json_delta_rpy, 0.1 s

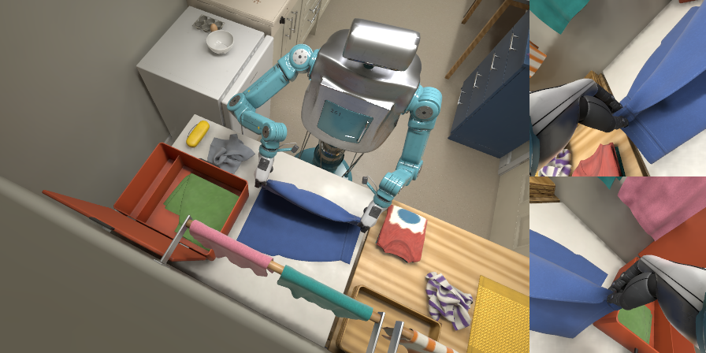R 507 -185 232, -1 -1 -100, 100 0 -1, 0, tips 16 38 125, 22 52 126, 5 53 125. L 456 228 127, 0 0 -100, -100 0 0, 2, tips 15 -38 125, 21 -54 126, 5 -55 125. Base. Camera 917 -1 1278, -38 -17 -91, -43 90 2

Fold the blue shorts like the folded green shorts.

{"right": {"position": {"x": 11.3, "y": 0.5, "z": -5.3}}, "left": {"position": {"x": 4.9, "y": 0.4, "z": -2.6}, "grip": 0.00}}
